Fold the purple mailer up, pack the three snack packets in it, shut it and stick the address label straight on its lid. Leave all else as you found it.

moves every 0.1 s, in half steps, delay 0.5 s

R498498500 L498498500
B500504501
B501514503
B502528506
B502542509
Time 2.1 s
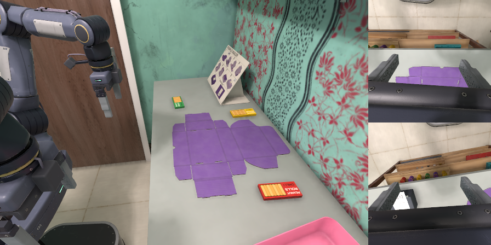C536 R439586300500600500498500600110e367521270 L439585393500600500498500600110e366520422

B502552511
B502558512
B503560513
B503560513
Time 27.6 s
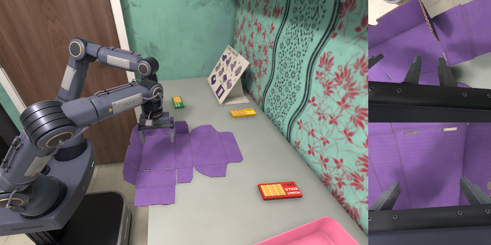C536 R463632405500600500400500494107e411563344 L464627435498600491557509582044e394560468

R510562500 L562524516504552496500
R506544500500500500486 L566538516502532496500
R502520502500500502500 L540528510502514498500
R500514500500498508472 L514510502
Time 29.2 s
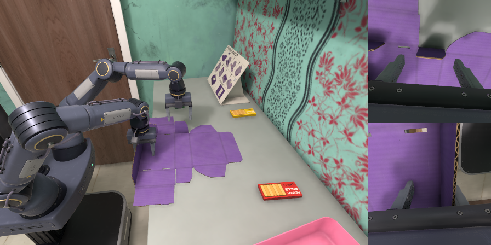C536 R453653405498600500400498494056e415566343 L490634441500600500600500506088e415578462

hold
hold
hold
hold
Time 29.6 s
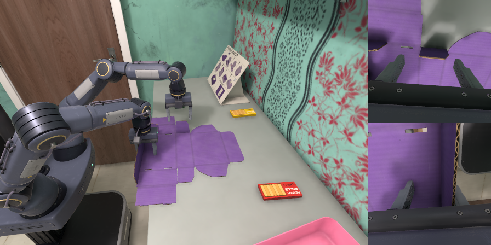C536 R454653405498600500400498494056e416567343 L490634441500600500600500506088e415578462

L504526500
L508554500
L508568502500502500500
L506560500
L496536500
L486510498
L480486498
L478474498
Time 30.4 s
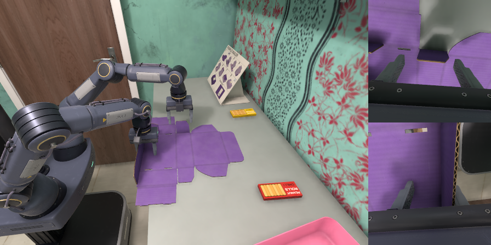C536 R454653405498600500400498494056e416567343 L491639441500600500600500506088e416580462

L478472498
L474472498
L468474498
L460476496
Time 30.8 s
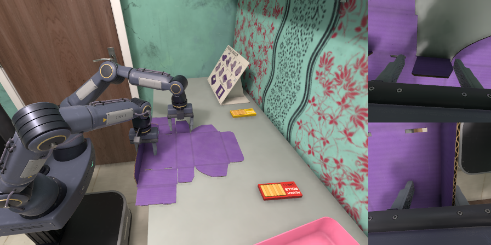C536 R454653405498600500400498494056e416567343 L491648441500600500600500505088e416581464

L456480496500504504500
L454484496500506504500
L458486496500510504500
L460490494500516504500
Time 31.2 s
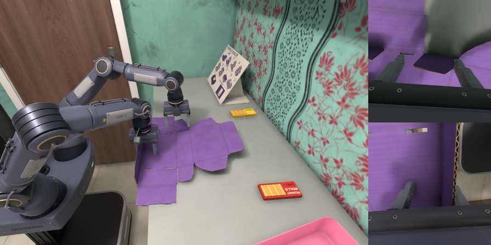C536 R455653405498600500400498494056e416567343 L487642441501600500600499505090e412576465

L462496494500518502500
L462500496500518502500
L462504494500516502500
L466508494500514502495
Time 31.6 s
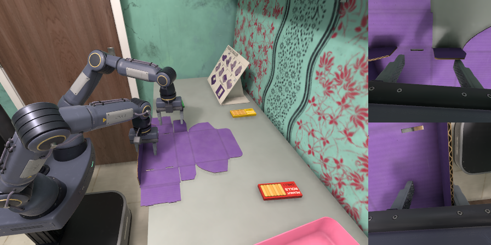C536 R455653405498600501400498494057e416567343 L479638441501600500600499503088e406570468

L474510496500508504500
L484512498
hold
hold
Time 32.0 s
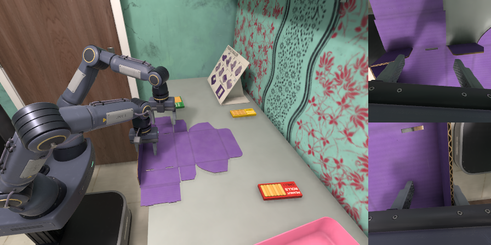C536 R455653405498600501400498494057e416567343 L471637440499600500600501490088e401565471

hold
hold
hold
L512488502498490500506
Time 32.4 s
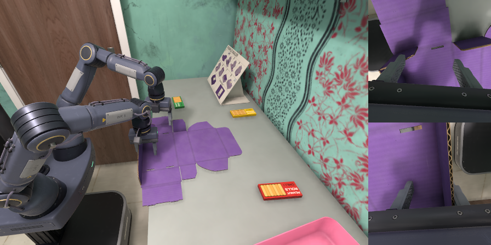C536 R455653405499600501400499493057e415567343 L467637439498600501599502484083e398564472

L536468508498480498500
L568468516500468496500
L582490522500460496500
R498518496 L576518518500464496500
R498520496 L558538514500476498500
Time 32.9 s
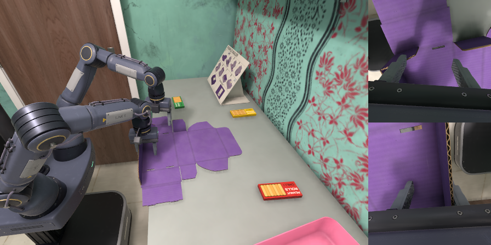C536 R455653405499600501400499493057e416567343 L467637439497600501599503484083e398564472

R498524496 L532556508500488498500
R498526496498500506500 L510564504
L498546500
L496526498
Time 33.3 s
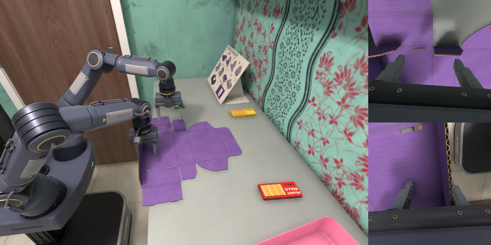C536 R455653405499600501400499493057e416567343 L482634443499600499599501511088e408572467

L490508498
L486500498
L486496498
L484494496
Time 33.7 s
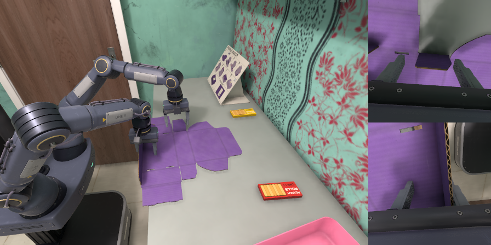C536 R455653405499600501400499494056e416567343 L486645444500600499599500516088e412576466

L482490496
L478486496500500504500
L474484494
L470482494
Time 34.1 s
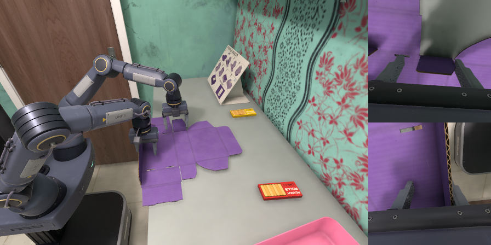C536 R455653405499600501400499494056e416567343 L485646444501600499599499516089e411575467

L476490494
hold
hold
L482496496
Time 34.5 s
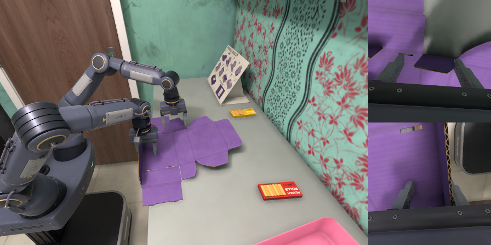C536 R455653405499600500400499493056e416567343 L483643444502600500599498516090e409573468

L472486494502500506500
L464484492502502506500
L458488490500504506500
L454496488498510508500
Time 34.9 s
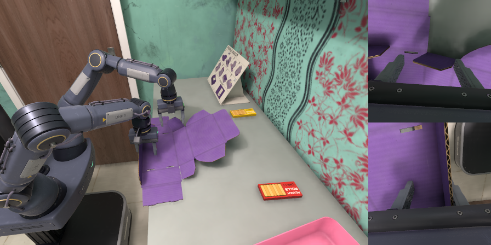C536 R455653405499600500400499493056e416567343 L481641444503600500599497516090e406570469

L452500488500516508500
L450506488500520510500
L450512486498520510500
L454518488498518510500
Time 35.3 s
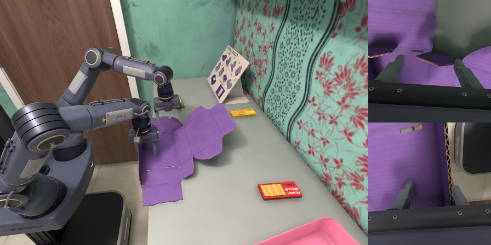C536 R455653405499600500400499493056e416567343 L477637443503600501599497516090e403567469

L458522490500516510495
L474522494500510508500
L488520498
hold
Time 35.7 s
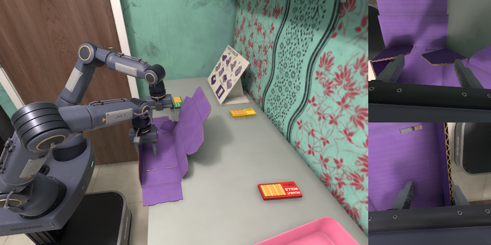C536 R455653405499600501400499493056e416567343 L468635441502600501600498505089e398563471

hold
hold
hold
hold
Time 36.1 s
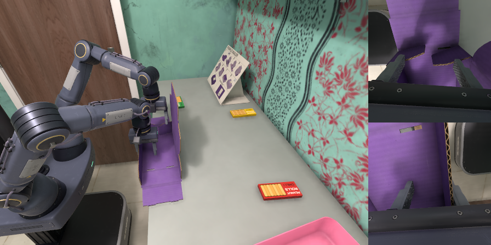C536 R455653405499600501400499493057e416567343 L462636439501600500600499496087e394561472

R500476494498490504509 L498518498
R502430492500482500503 L498520498
R502396490502490498500 L496520500500502504500
R496400480502510500483
R490434460506540502500
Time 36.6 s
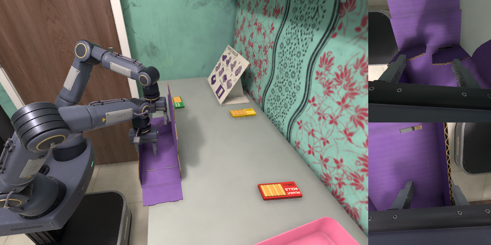C536 R455653405499600501400499493056e416567343 L462637439500600500600500496083e394561472

R482466438510568502460
R476486424512584504500
R474492420514592504474
R476498418514594504500
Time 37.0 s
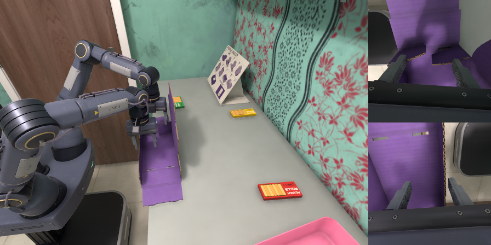C536 R455638403500600501401500487065e411564341 L462637439500600500600500496083e394561472

R476500418512592504492
R478512420512590508500
R484526432510582510500
R496550458508568510500
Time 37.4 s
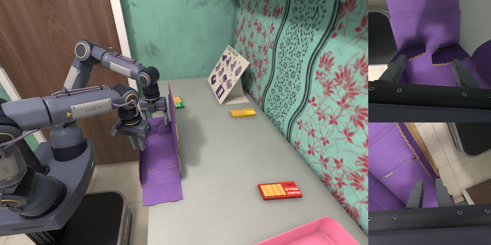C536 R451631389501600508408497538014e399557332 L462637439500600500600500496083e394561472

R508564482506552510500
R532546492504528506500
R556518496502510502500
R566502508
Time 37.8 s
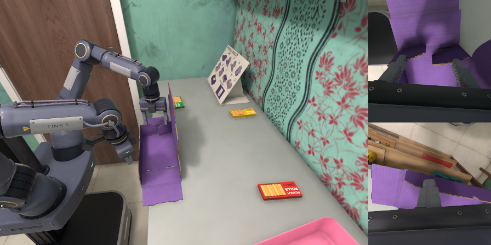C536 R446633371505598517458487590000e379551323 L462637439500600500600500496083e394561473

R564502522502498500500e560524506
R554500540 Le514512506
R542500554502500498500
R522500566502500498500
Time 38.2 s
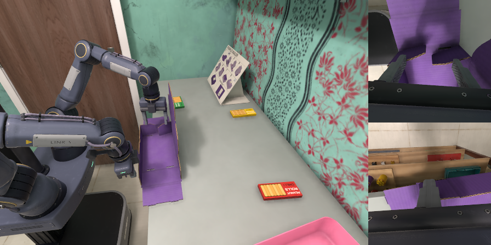C536 R451642368505598519483482597000e384552323 L462637439500600500600500496083e394561472

R504500568
R484498568502500500500
R466498562
R450498550502500500500
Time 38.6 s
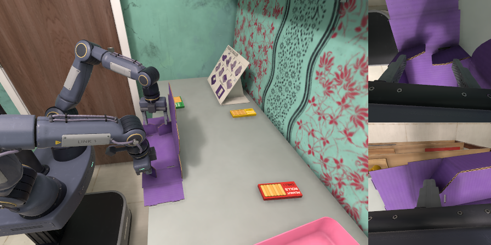C536 R463643374504598520482481597000e396557325 L462637439500600501600500496083e394561473

R444498534
R460498518
R490494502502500500500
R530476482510500504500 L496520500
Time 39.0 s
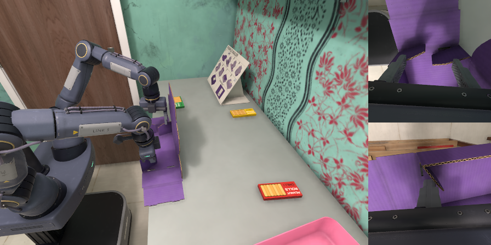C536 R463643388505598521482480596000e402559331 L462637439500600500600500496083e394561473

R562454462518502506500
R570454442528512508500
R564468430534524508500
R562490418536536506500
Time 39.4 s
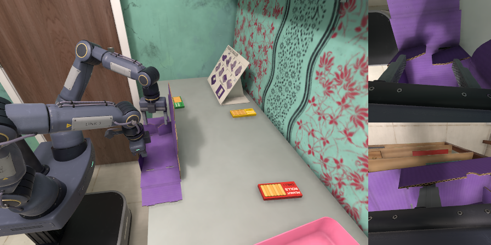C536 R455642394505597522482479596000e398556333 L462637439500600500600500495083e394561473

R568506412536544504500
R574516420534548502500
R584524436532550500500
R594530472526546496500
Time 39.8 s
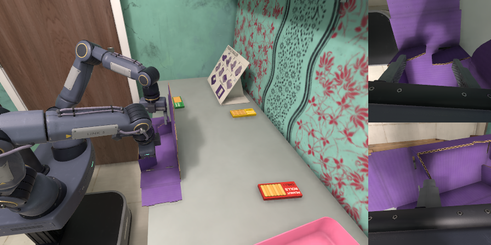C536 R468634383503592540492461592000e399559325 L462637439500600500600500495083e394561473

R598534504522542494500
R564524544516526494500
R528514566510510494500
R506504552506502494500
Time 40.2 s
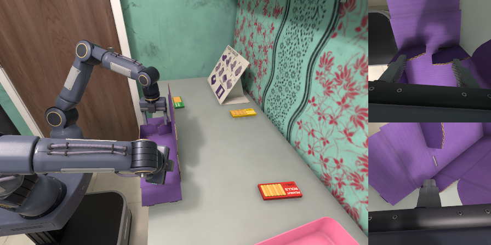C536 R482636367516581557519441579000e400563317 L462637439500600500600500495083e394561473

R500500520
hold
R498498502
hold
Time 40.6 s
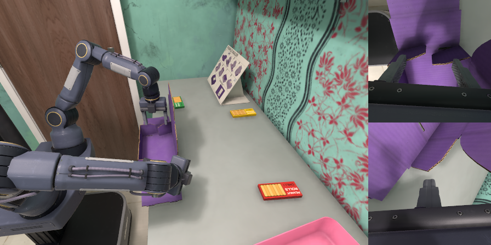C536 R499642370533571562534429562000e408571315 L462637439500600500600500495083e394561473

hold
R498498504
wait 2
R500500500
hold
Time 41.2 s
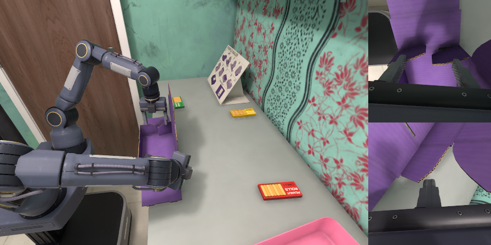C536 R499642374534569564533428561000e410571316 L462637439500600500600500495083e394561473

hold
R468500492492494500500
R438500486484486498500
R424498494472476492500
R428500510466468488500
R432500528462464486500
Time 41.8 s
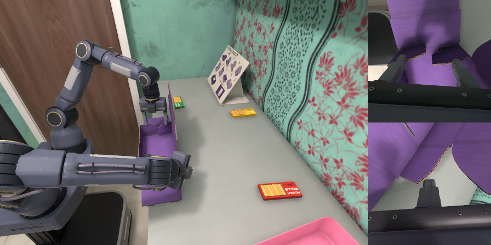C536 R499642374534569564533428561000e410571316 L462637439500600500600500495083e394561473

R442500540462466484500
R456498554462466480500
R472498562466470478500
R492498570470472476500
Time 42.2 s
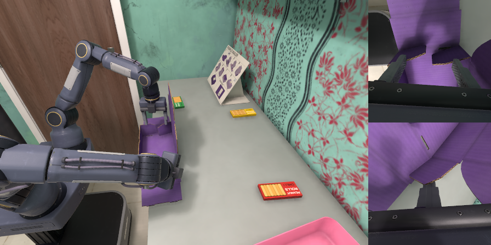C536 R489643373530575558525435571000e404566317 L462637439500600501600500495083e394561473

R508498570476476478500e522498546
R530498562486484486500
R542498552494492494500
R532500532498498498500
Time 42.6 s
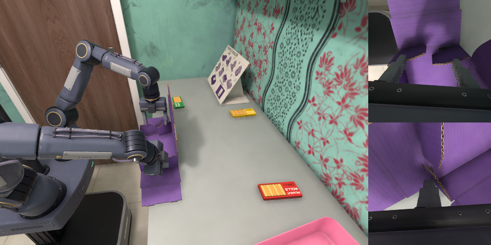C536 R477643381528586543497456590000e398558324 L462637439500600500600500495083e394561473

R506496508500500498510
R474482480498502498507
R450468462494502496529
R442454454488506492500
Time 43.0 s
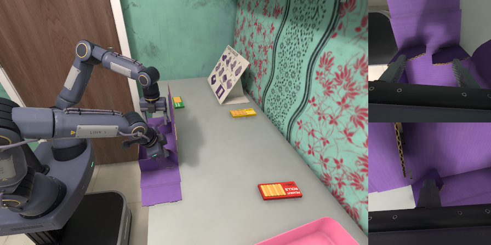C536 R479642395534588532476475594000e402557334 L462637439500600500600500495083e394561473

R446450452480510490536
R446464448474514488500
R450488446472516488500
R476520466482510492500
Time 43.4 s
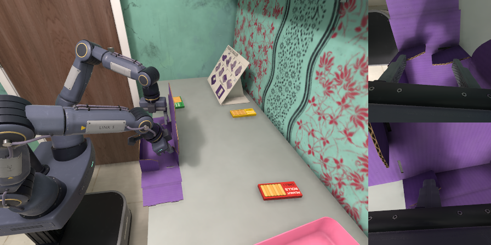C536 R479640396535589530475478594000e399556335 L462637439500600500600500495083e394561473

R510544490492504498500
R528560502
R530558506500500500486
R530558508
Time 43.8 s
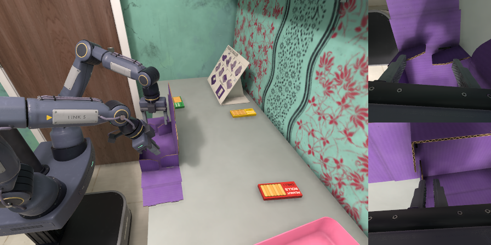C536 R469632387543589517480491598019e386550333 L462637439500600500600500495083e394561473

R526552510500500500464
R514532508
hold
R500498500
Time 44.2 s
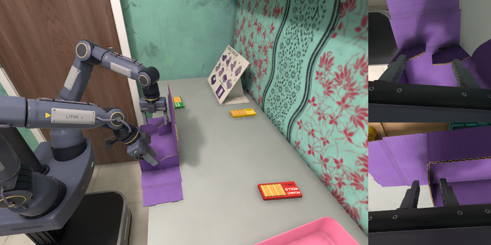C536 R468640383546588507485500599036e388550336 L462637439500600500600500495083e394561473

hold
hold
L496516494
L496508488
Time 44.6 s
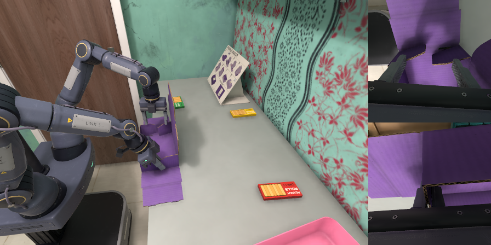C536 R474651384546589507485500599003e396553342 L462637439500600500600500495083e394561473

L496482482
L494458486498498504490
L482448510494484496500
L470456534492468490474
R494498500500502498500 L464476542490452484500
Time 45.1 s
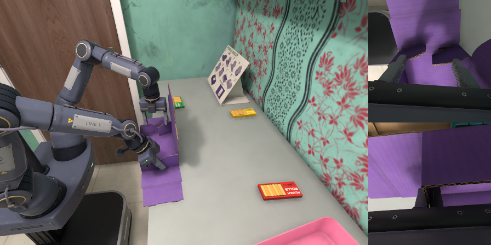C536 R474651384546589508484500599002e396553341 L462637439500600501600500496083e394561473

R492500498500504500500 L466494540486440480465
R490500498500506500500 L466502538484436480500
R490500498500506500500 L464506538484434480482
R490498498500506498500 L462516538484434482500
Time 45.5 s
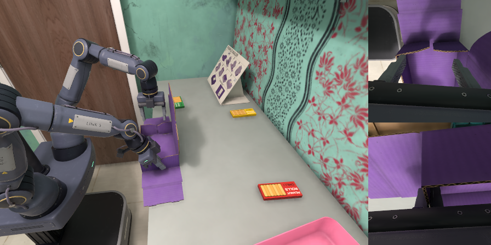C536 R474651384546589507485500599002e396553341 L460629439501600498600499504083e391559473

R492498498500504500500 L462526540482434484490
R496500498500502500500 L460536540478434486500
R498500500 L458544538476434488490
L458548538476434488500
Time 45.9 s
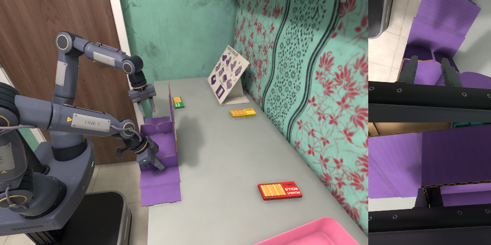C536 R473651384546589506488500599002e395553342 L453627448518598492588488547035e373552478

L458548540476436488491
L456548540476436490500
L458544536476440490500
L474528522484460494500
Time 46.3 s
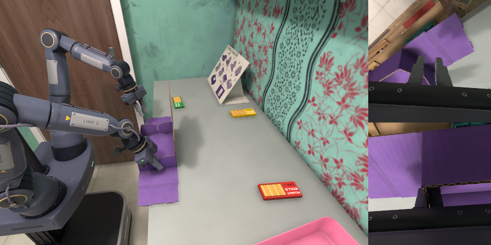C536 R471651384546589505490500600002e394552343 L445634457534594491552490585013e357549480

L490510506
hold
hold
hold
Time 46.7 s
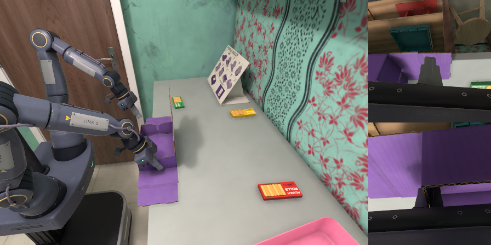C536 R471651384546589505490500600002e394552343 L436645465545589493506505600000e347548480

hold
R498498498
R498498496
L498498500
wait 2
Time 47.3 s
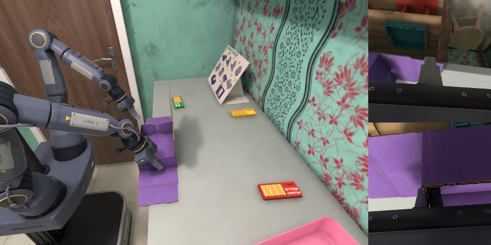C536 R471651384546588505490500600002e394552343 L434647467547588494495509599000e345548480

L510560508
L524614516
L544600512
L556544506
L540506504
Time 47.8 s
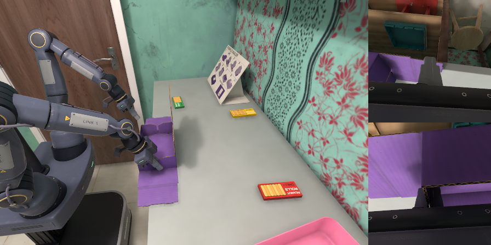C536 R471651384546588505490500600002e394552342 L434647467547588494495509599000e345548479

L516486502
L500458506496504498500
L498438508492506498500
L496426504488506498500
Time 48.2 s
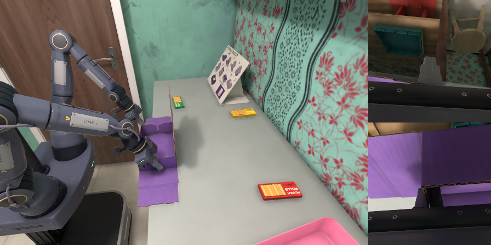C536 R472651384546589505490500600002e394552342 L442664469547588494495509599000e364551482

L498424492484508498510
R498500498 L500428482480510500508
L502428476478512500517
L504430470478512500500
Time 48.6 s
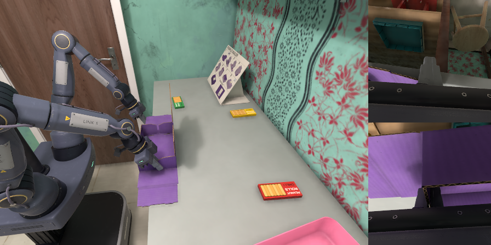C536 R471651384546588505491500600002e394552342 L445659471548588492497511599000e365552484

L506432462476512502535
L510442452478510502500
L518454446482510502540
L528468444488506502540
